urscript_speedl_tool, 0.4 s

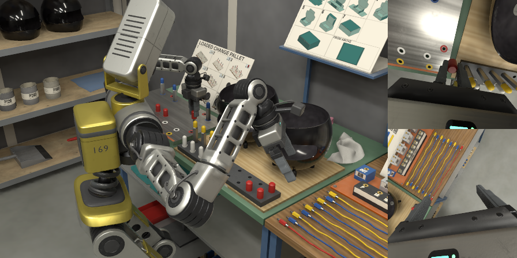R 225 589 931, 49 87 -9, -19 0 -98, 110. L -11 827 1713, 1 100 0, 59 0 -81, 21. Base. Camera 954, -1 47 88, 100 2 0

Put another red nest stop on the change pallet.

speedl(in_tool([0.000, 0.000, 0.000, 0.00, 0.00, 0.00]), a=5) # right
rq_move(0) # right
speedl(in_tool([0.014, -0.067, 0.121, -0.01, -0.02, -0.02]), a=5) # left
rq_move(254) # left
set_base([0.000, 0.000, 0.000])
